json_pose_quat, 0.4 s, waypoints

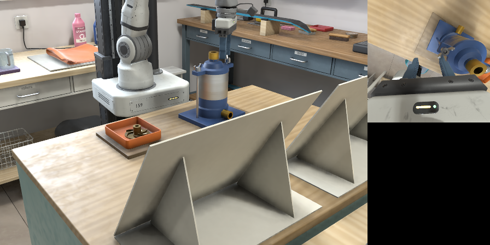R 457 154 208, 0 0 -100, 63 -77 0, 50. Camera 1540 -668 532, -79 48 -39, 52 85 0
{"arm": {"position": [0.457, 0.154, 0.208], "rotation": [0.001, 0.942, 0.336, 0.000], "gripper": 0.050}}

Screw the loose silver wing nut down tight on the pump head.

{"arm": {"position": [0.496, 0.173, 0.208], "rotation": [0.000, 0.942, 0.336, -0.002], "gripper": 0.049}}
